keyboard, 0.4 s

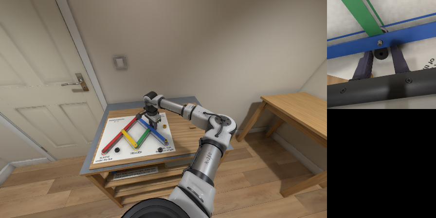R -69 547 503, 0 100 0, -70 0 72, 34. Base. Camera 1374, 0 62 79, 100 0 0

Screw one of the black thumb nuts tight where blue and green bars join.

> d1 r1 x15
